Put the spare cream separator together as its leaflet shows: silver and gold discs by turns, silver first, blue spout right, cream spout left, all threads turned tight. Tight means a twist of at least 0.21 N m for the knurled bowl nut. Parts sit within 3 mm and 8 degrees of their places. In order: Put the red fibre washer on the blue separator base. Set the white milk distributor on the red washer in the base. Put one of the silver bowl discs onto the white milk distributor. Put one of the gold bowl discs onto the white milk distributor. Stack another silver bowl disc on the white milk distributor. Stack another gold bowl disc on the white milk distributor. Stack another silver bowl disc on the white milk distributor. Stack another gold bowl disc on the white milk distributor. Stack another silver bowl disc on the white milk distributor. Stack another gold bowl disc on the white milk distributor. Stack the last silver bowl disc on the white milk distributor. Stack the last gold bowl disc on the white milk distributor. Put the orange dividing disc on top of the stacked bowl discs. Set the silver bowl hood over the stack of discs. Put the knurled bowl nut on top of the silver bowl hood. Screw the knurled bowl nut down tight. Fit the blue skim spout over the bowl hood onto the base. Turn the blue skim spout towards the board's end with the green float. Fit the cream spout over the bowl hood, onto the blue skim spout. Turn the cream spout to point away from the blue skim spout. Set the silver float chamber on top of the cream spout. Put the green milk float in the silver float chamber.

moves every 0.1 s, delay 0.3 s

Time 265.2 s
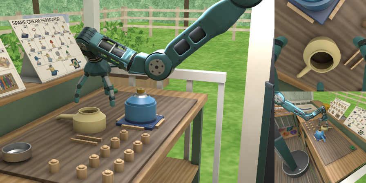C515 R463593568501600503466503406146t500418653i570541652m430541653e518552531

hold
hold
R501502500
R500514501
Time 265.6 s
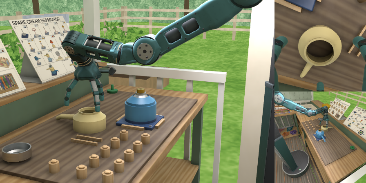C515 R456596566500600499449500414146t500418653i570541652m430541653e511542532

R500527501
R500533500
R500531500501500500500
R500523500
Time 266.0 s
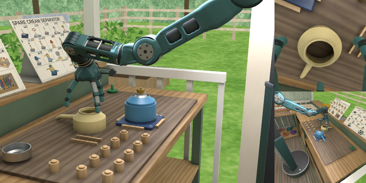C515 R456597566500600499449499414146t500418653i570541652m430541653e511542533

R500515500
R499507500
hold
hold
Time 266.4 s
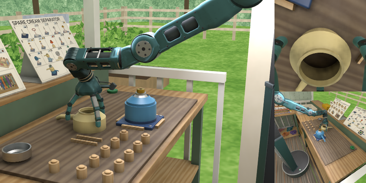C515 R457611566500600500449500414146t500418653i570541652m430541653e509539533

hold
Rt500505500i495497500m504498500
hold
Rm504498500
Rt500503500i496498500m504498500
Ri496498500m504498500
